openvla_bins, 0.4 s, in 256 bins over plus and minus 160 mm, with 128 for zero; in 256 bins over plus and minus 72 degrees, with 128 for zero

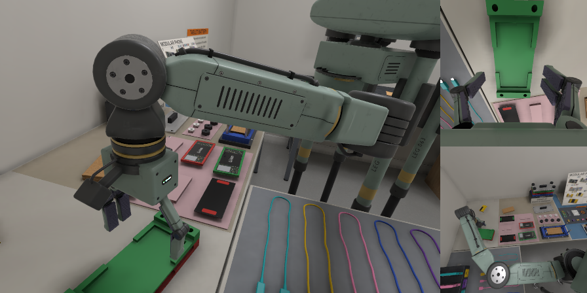R -113 135 381, -9 88 47, -88 -29 38, 104. Base. Camera 381, 9 -88 -46

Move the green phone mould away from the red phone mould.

124 138 124 128 128 128 222 128 128 128
